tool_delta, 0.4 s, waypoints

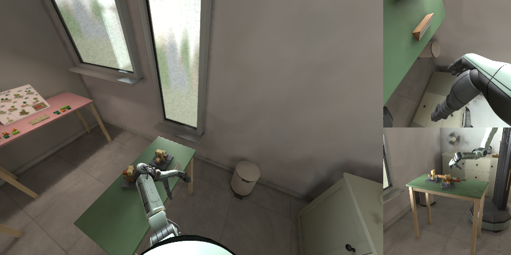R -78 830 412, 52 73 -44, 63 2 78, 115, tips 20 -13 147, 28 125 149, 6 125 149, -16 126 145. Base. Head -4 40. Camera 1683, 0 64 77, 100 0 0

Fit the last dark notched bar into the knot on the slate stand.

R500500500t500501500 B501500613 E500501
